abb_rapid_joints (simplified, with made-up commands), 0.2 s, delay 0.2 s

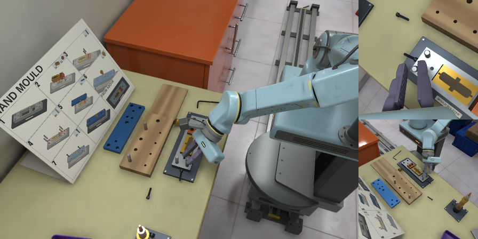R joints -95 55 -58 122 125 45 64, 410 440 814, 50 50 -70, 70 -71 0, 16. Torso joints 428. Camera 289 852 1520, 21 -58 -79, -95 -32 -1
MoveAbsJ [-95.4,55.1,-58.5,122.0,125.0,44.6,63.6], v10, fine, tool0;
g_MoveTo 16.5;
Set_torso [428.1];

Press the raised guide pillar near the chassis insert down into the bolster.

MoveAbsJ [-95.5,53.7,-58.6,121.8,123.9,43.4,64.4], v30, fine, tool0;
